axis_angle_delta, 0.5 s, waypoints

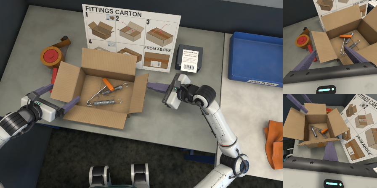R 540 -200 161, 40 66 -64, 86 -52 0, 0. L 533 173 147, 59 -32 -74, -47 -88 0, 122. Base. Camera 268 -148 995, 27 -1 -96, -6 -100 0

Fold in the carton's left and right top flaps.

right position: 1.5 7.0 1.4; rotation: 0.90 -0.44 -0.05 0.2
left position: -1.4 -6.2 3.2; rotation: 0.42 0.67 0.62 0.5
base: 0.0 0.0 0.0
